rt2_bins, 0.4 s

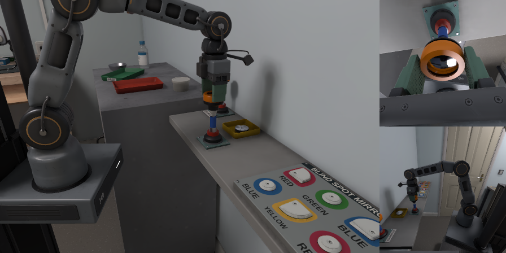R 494 123 157, -1 0 -100, 38 -93 0, 59. Base. Camera 445 -630 394, -3 91 -41, 100 2 -2

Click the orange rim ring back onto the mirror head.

0 128 128 119 128 128 128 122 128 128 128
